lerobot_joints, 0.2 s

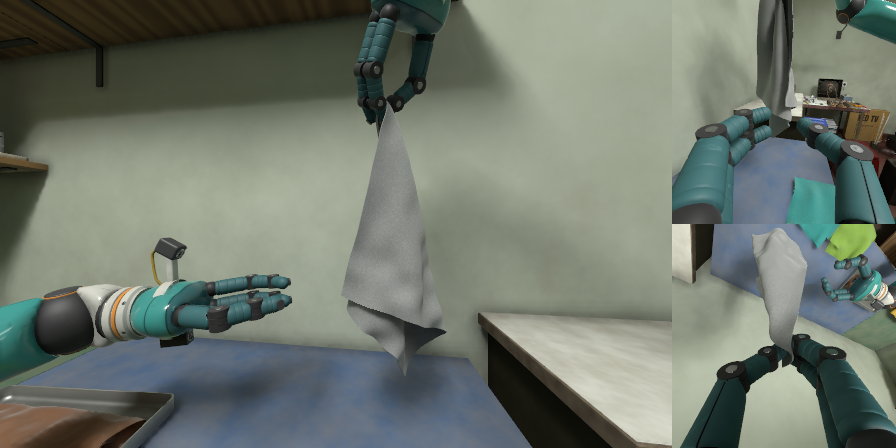R joints 113 44 -58 84 93 -90 -55, 510 1 1263, 41 28 -87, -56 83 0, 0, tips 0 -4 145, 12 0 145, -12 5 149. L joints 27 46 -17 95 -40 56 -173, 466 129 1030, 18 -98 10, -98 -18 -1, 28, tips 0 23 146, 12 -22 147, -12 -22 146. Torso joints 487. Base. Head 9 0. Camera 197 13 1118, 99 15 0, 15 -99 0
{"right_j1.pos": 113.2, "right_j2.pos": 43.9, "right_j3.pos": -57.8, "right_j4.pos": 84.3, "right_j5.pos": 93.1, "right_j6.pos": -89.8, "right_j7.pos": -54.9, "right_grip.pos": 0, "right_thumb_x.pos": 0.0, "right_thumb_y.pos": -3.6, "right_thumb_z.pos": 144.7, "right_index_x.pos": 11.5, "right_index_y.pos": -0.1, "right_index_z.pos": 144.9, "right_middle_x.pos": -11.5, "right_middle_y.pos": 5.3, "right_middle_z.pos": 148.9, "left_j1.pos": 27.1, "left_j2.pos": 45.7, "left_j3.pos": -16.8, "left_j4.pos": 94.5, "left_j5.pos": -40.0, "left_j6.pos": 56.2, "left_j7.pos": -172.6, "left_grip.pos": 22, "left_thumb_x.pos": 0.0, "left_thumb_y.pos": 23.1, "left_thumb_z.pos": 145.7, "left_index_x.pos": 11.5, "left_index_y.pos": -22.4, "left_index_z.pos": 146.9, "left_middle_x.pos": -11.5, "left_middle_y.pos": -21.6, "left_middle_z.pos": 146.4, "t1.pos": 487.3, "forward.pos": 0.0, "left.pos": 0.0, "turn_left.pos": 0.0, "pan.pos": 8.6, "tilt.pos": 0.0}

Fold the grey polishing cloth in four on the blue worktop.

{"right_j1.pos": 113.2, "right_j2.pos": 43.9, "right_j3.pos": -57.8, "right_j4.pos": 84.1, "right_j5.pos": 93.1, "right_j6.pos": -89.9, "right_j7.pos": -55.2, "right_grip.pos": 0, "right_thumb_x.pos": 0.0, "right_thumb_y.pos": 16.1, "right_thumb_z.pos": 133.3, "right_index_x.pos": 11.5, "right_index_y.pos": -13.1, "right_index_z.pos": 137.9, "right_middle_x.pos": -11.5, "right_middle_y.pos": -16.0, "right_middle_z.pos": 136.9, "left_j1.pos": 27.1, "left_j2.pos": 45.7, "left_j3.pos": -16.8, "left_j4.pos": 94.5, "left_j5.pos": -39.9, "left_j6.pos": 56.1, "left_j7.pos": -172.6, "left_grip.pos": 22, "left_thumb_x.pos": 0.0, "left_thumb_y.pos": 23.1, "left_thumb_z.pos": 145.9, "left_index_x.pos": 11.5, "left_index_y.pos": -22.6, "left_index_z.pos": 146.4, "left_middle_x.pos": -11.5, "left_middle_y.pos": -22.0, "left_middle_z.pos": 146.5, "t1.pos": 487.2, "forward.pos": 0.0, "left.pos": -0.1, "turn_left.pos": 0.0, "pan.pos": 8.6, "tilt.pos": 0.1}
